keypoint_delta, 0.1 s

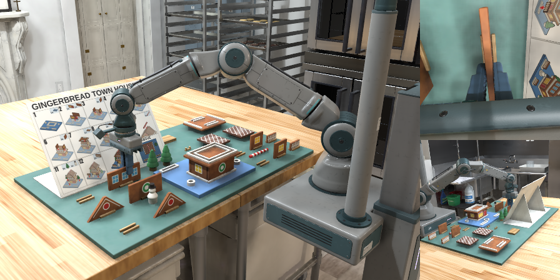R -259 584 1207, -1 100 0, -72 0 70, 8. Base. Camera 1547, 0 37 93, 100 0 0

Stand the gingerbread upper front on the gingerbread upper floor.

R500496500503501497497501503 B500500500
